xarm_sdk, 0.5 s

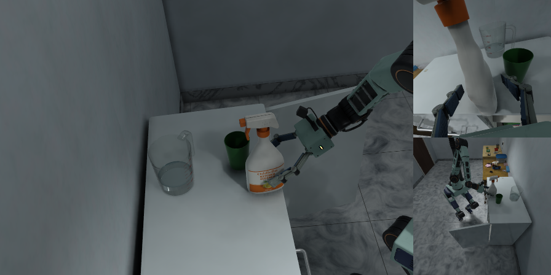R 462 199 813, 46 74 -49, 85 -53 0, 102. Camera -122 882 1798, 56 -46 -69, -72 -69 -12
arm.set_servo_cartesian([461.8, 198.9, 812.6, -179.9, -60.4, 57.7])
arm.set_gripper_position(631)

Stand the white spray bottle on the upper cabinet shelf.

arm.set_servo_cartesian([461.8, 198.8, 813.5, -180.0, -60.5, 57.3])
arm.set_gripper_position(331)
